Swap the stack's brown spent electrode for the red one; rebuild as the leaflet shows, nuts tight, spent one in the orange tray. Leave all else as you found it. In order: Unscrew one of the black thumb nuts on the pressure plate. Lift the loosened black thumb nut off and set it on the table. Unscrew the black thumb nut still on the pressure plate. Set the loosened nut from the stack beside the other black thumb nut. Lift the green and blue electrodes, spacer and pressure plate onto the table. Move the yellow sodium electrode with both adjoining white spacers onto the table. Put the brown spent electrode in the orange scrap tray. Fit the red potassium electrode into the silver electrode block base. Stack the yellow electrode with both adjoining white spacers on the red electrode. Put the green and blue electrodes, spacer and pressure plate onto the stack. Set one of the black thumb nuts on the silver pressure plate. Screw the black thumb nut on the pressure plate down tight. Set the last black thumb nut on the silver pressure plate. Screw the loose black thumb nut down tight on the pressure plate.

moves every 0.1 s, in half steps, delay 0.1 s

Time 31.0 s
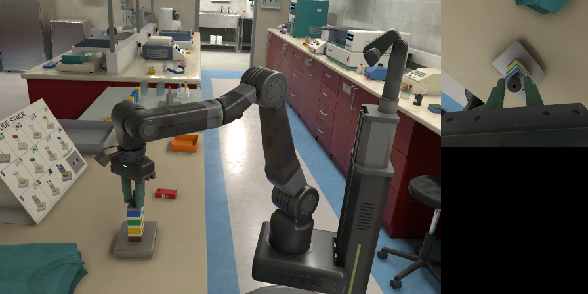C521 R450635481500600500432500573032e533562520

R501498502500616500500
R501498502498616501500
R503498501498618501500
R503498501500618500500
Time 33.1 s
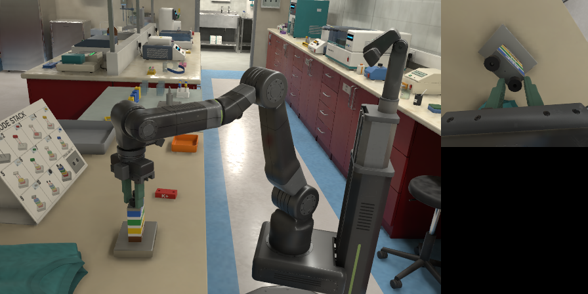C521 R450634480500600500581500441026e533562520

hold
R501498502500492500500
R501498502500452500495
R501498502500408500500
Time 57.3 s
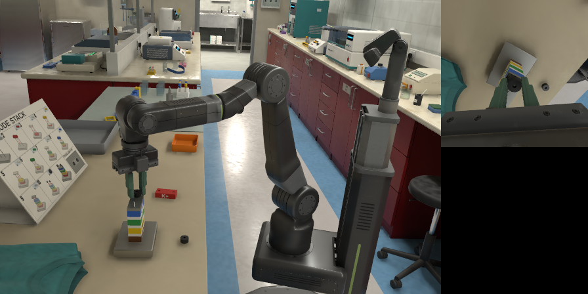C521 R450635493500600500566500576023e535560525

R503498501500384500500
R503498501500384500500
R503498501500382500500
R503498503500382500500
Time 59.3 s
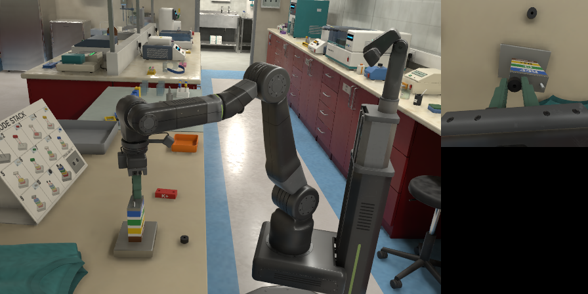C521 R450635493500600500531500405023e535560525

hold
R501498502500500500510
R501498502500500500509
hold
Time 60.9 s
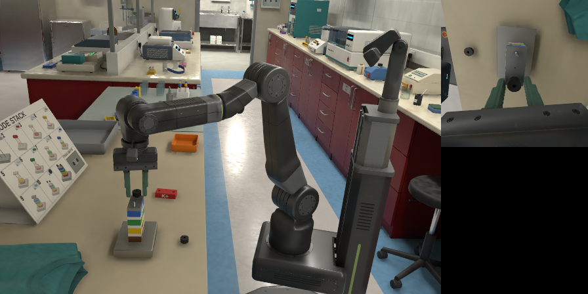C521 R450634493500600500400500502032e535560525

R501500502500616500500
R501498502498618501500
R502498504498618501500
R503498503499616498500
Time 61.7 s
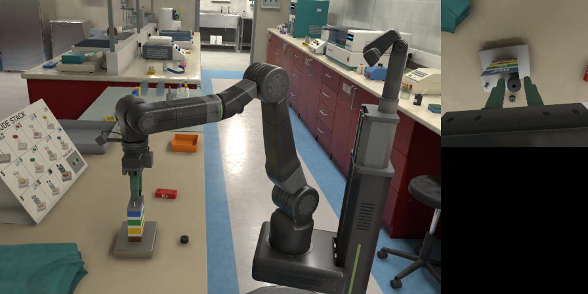C521 R449634493500600500521500598032e535560525

R503500501498618501500
R503498501500616500500
R501498502500616500500
R501498502500618500500
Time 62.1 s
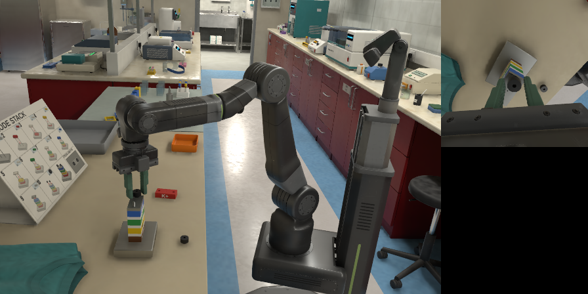C521 R449635493500600500589500546032e535560525

R503498501500618500500
R503500501500616500500
R503498501500616500500
R501498502498610501500
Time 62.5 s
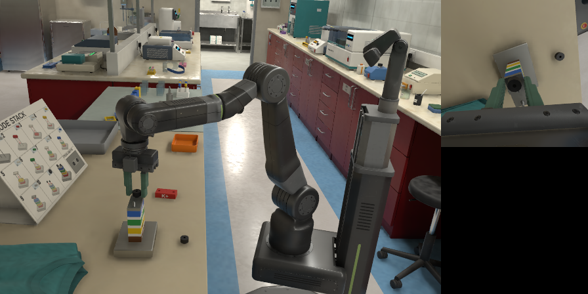C521 R450635493500600500592500460032e535560525

R501498502498570501500
R502498504500524500500
hold
hold
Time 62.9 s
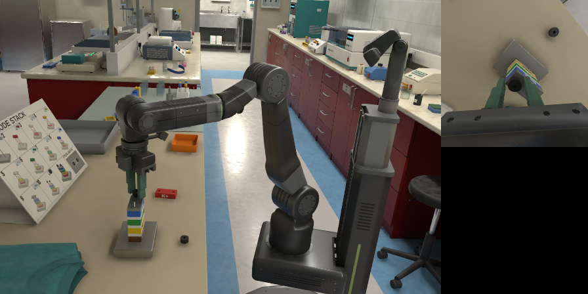C521 R450634493500600500575500434032e535560525

R503498501500500500487
hold
hold
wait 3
R501500502501492502500
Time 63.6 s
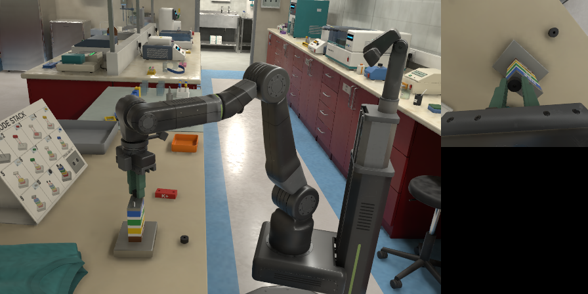C521 R450634493500600500575500434023e535560525

R501500502501450502495
R501500502500406500500
R501500502500388500500
R501500502500384500500
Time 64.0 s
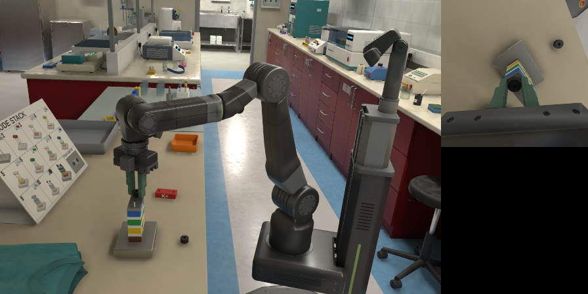C521 R450634493500600500597500475023e535560525

R501500502500382500500
R501500502500382500500
R503500501500382500500
R503500501500382500500
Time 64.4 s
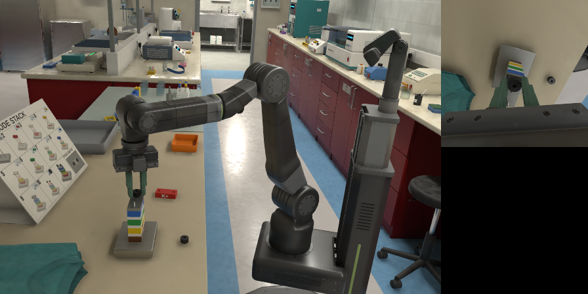C521 R450634493500600500580500559023e535560525

R503500501500384500500
R503500501500384500500
R503500501500382500500
R503500501500382500500
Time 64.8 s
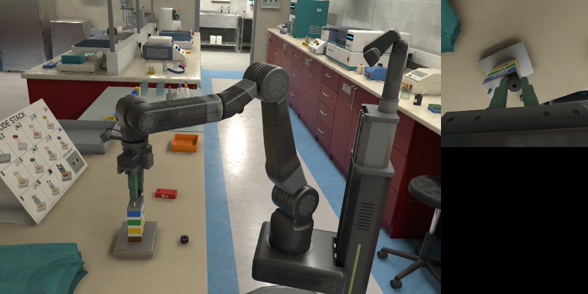C521 R449634493500600500505500600023e535560525

R503500503500382500500
R502500504500382500500
R502500504500382500500
R502500504500384500500
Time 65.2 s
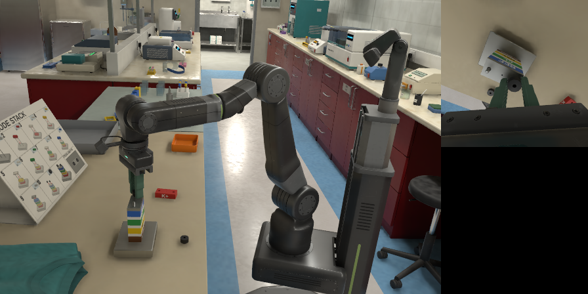C521 R450634493500600500426500567023e535560525

R502500504501384502500
R502500504501382502500
R502500504500382500500
R502500504500382500500
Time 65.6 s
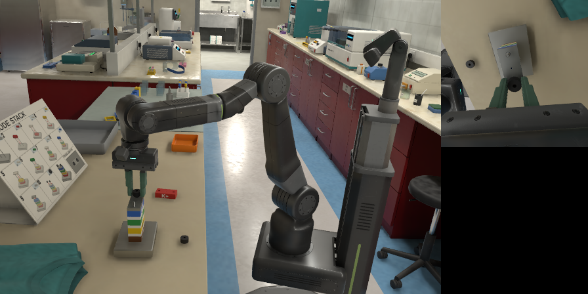C521 R450634493500600500401500485023e535560525

R502500504500384500500
R502500504501384502500
R501500502501382502500
R501500502500382500500
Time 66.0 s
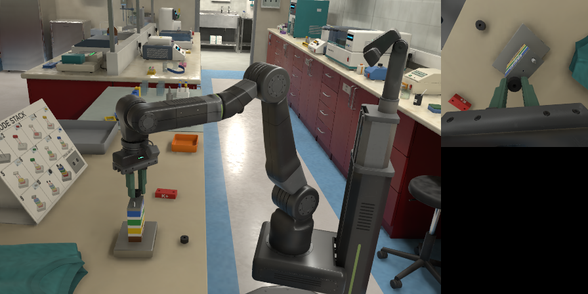C521 R450634493500600500449500414023e535560525

R501500502500382500500
R501500502500390500500
R501500502500432500500
R501500502500476500500
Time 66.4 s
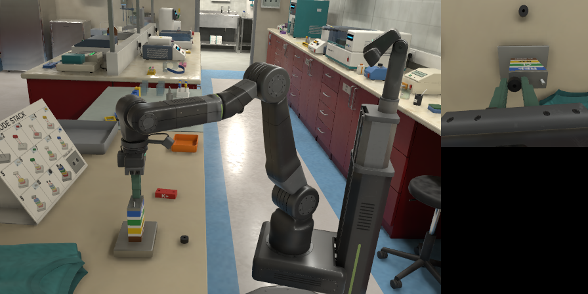C521 R450634493500600500528500404023e535560525

hold
hold
R501500502500500500510
R501500502500500500509
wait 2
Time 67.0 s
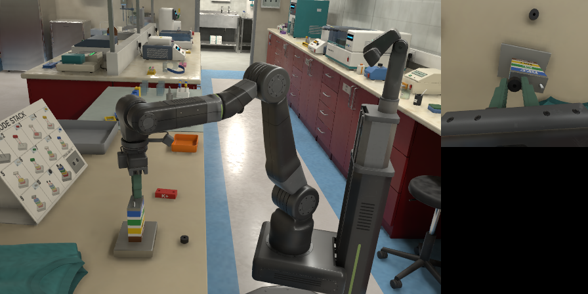C521 R450634493500600500532500405023e535560525

hold
hold
R503498501501508502500
R503498501500550500500
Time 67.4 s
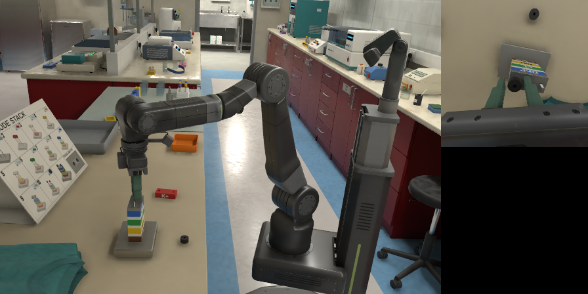C521 R449635493500600500531500405032e535560525

R503498501500594500500
R502500504500614500500
R501500502498616501500
R501498502498616501500
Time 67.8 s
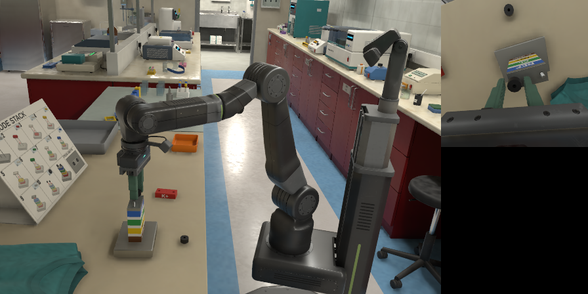C521 R450635493500600500464500407032e535560525

R503498501500618500500
R503498501500618500500
R503498501500618500500
R502498504500618500500
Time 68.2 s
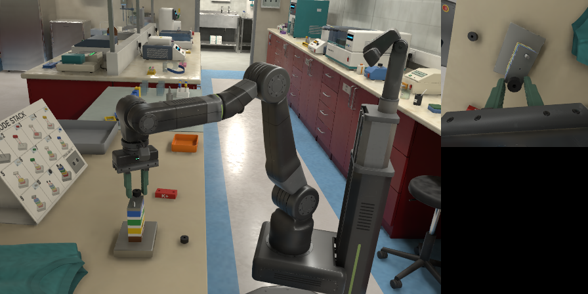C521 R450635493500600500405499469032e535560526

R501498502500616500500
R503498501500616500500
R503500501500618500500
R501500502498618501500
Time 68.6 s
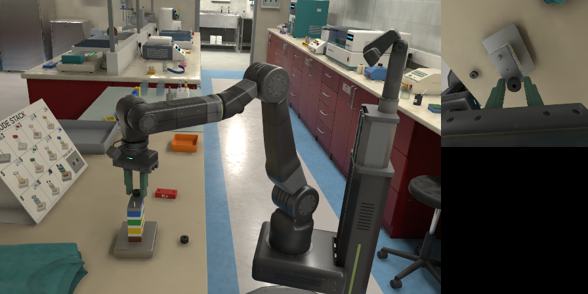C521 R450634493500600500416499554032e535560525

R501498502498616501500
R503498503499616498500
R503498501499618498500
R501498502500618500500
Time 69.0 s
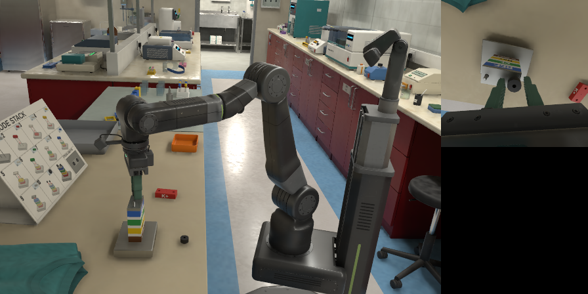C521 R450635493500600500488500599032e535560525

R501498502500618500500
R503498501498618501500
R503498501498616501500
R503498501500616500500
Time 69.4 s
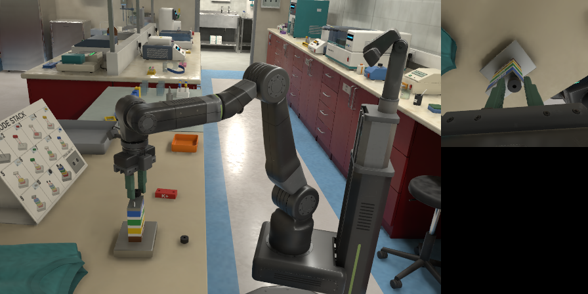C521 R450634493500600500570500572032e535560526

R501500502500618500500
R501500502500618500500
R502498504500618500500
R503498501500616500500
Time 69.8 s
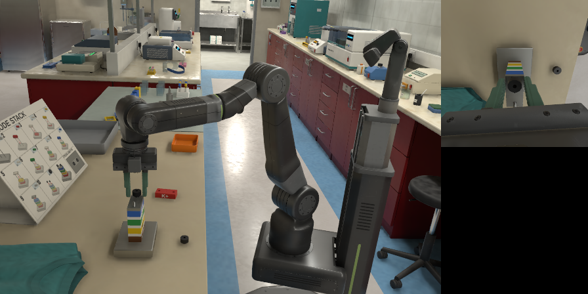C521 R450635493500600500600500492032e535560525

R503498501500608500500
R503498501500568500500
R501498502501524502500
hold
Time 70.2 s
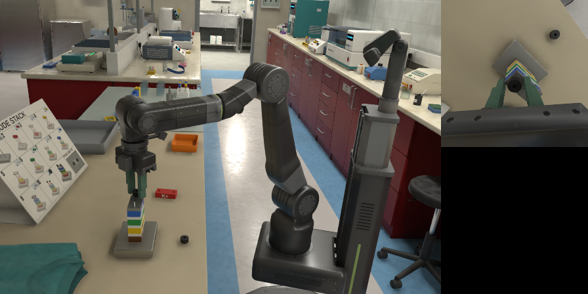C521 R450635493500600500575500434032e535560525

R503498501498500501500
hold
hold
R501498502500500500487
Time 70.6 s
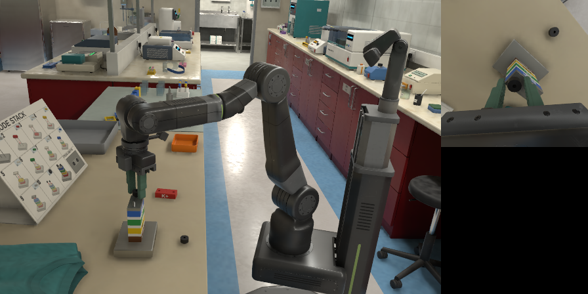C521 R450635493500600500575500434032e535560526

hold
hold
hold
R502500504500492500500
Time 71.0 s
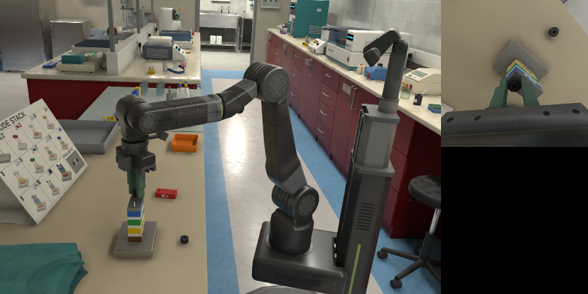C521 R450634493500600500575500434023e535560526

R502500504500450500495
R502500504500406500500
R501498502500386500500
R501498502501382502500
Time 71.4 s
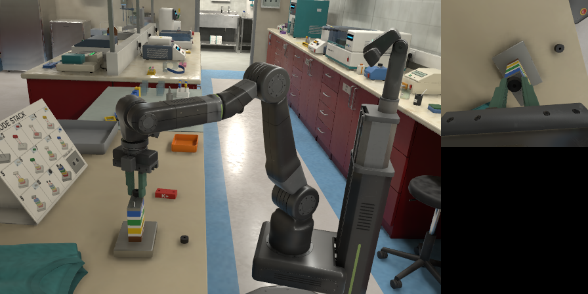C521 R450634493500600500599500486023e535560525

R501498502501382502500
R502498504500384500500
R502498504500384500500
R502498504501382502500
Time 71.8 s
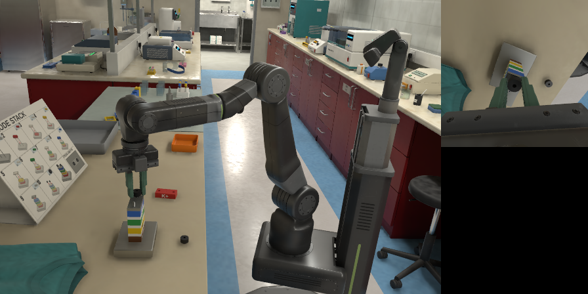C521 R450634493500600500574500568023e535560526

R501498502501382502500
R501498502500382500500
R501498502500382500500
R501498502500382500500
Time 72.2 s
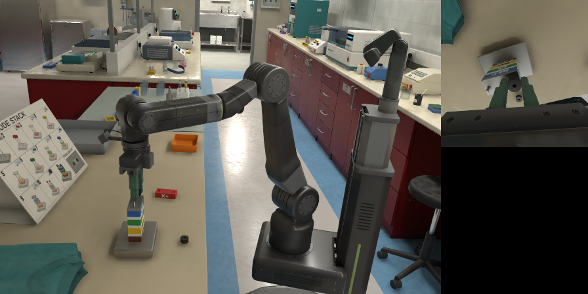C521 R450634493500600500494500600023e535560525

R501498502501384502500
R501498502501384502500
R501498502500382500500
R501498502500382500500
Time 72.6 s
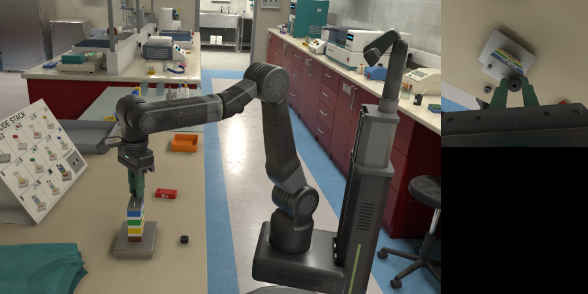C521 R450634493500600500419500559023e535560525

R501498502501382502500
R501498502501382502500
R501498502500384500500
R501498502500384500500
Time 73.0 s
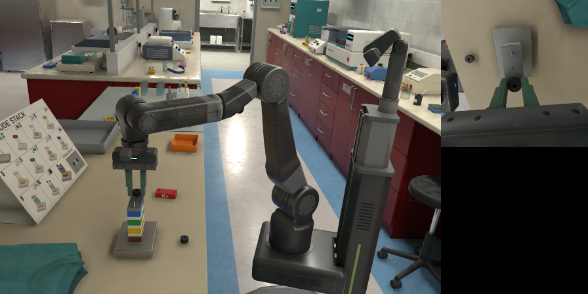C521 R450634493500600500403500475023e535560525

R501498502500382500500
R501498502500382500500
R501498502500382500500
R501498502500382500500
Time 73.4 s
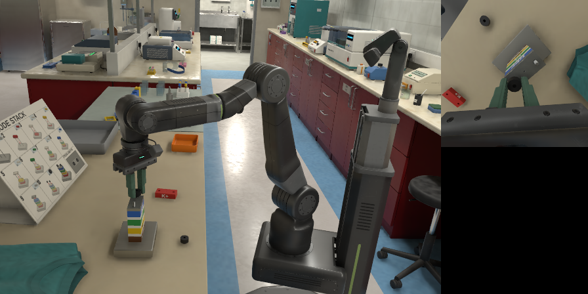C521 R450634493500600500459500409023e535560525

R501498502500382500500
R501498502500392500500
R501498502500432500500
hold
